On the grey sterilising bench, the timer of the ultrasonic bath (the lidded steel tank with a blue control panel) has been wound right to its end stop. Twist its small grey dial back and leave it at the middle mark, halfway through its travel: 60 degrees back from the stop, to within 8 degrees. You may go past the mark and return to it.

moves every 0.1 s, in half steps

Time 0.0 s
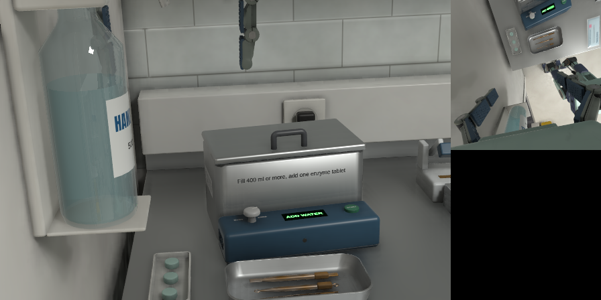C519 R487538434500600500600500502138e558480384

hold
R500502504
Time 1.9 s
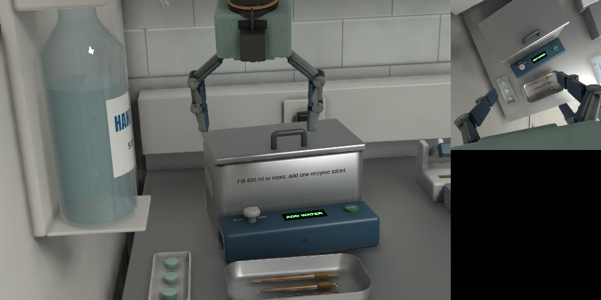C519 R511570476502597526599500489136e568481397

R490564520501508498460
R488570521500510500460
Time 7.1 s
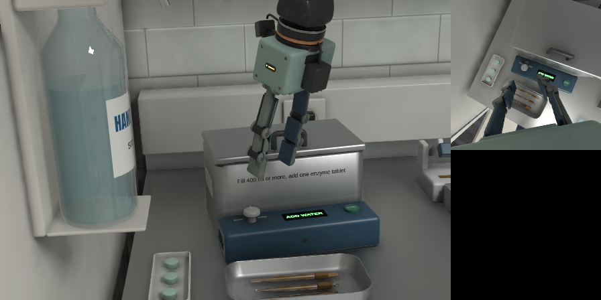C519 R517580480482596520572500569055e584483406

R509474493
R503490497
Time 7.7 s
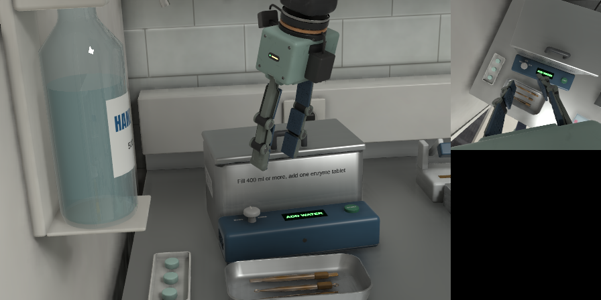C519 R518578480482597519572500569055e585482404

hold
hold
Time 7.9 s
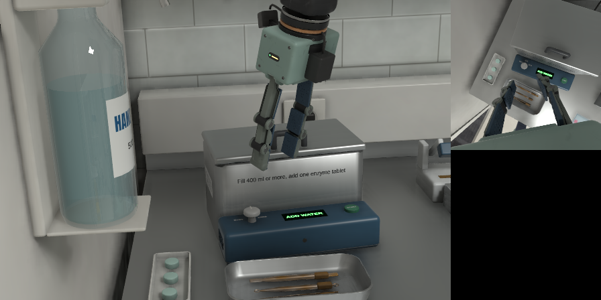C519 R518578480482597519572500569055e585482404

hold
hold
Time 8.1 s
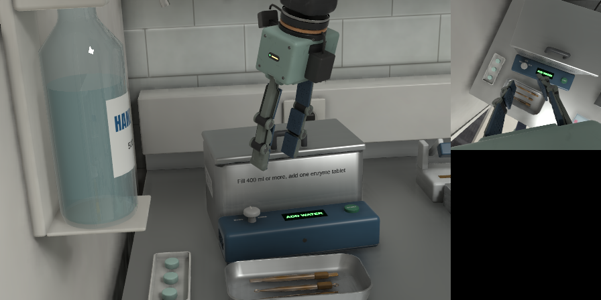C519 R518578480482597519572500569055e585482404

done
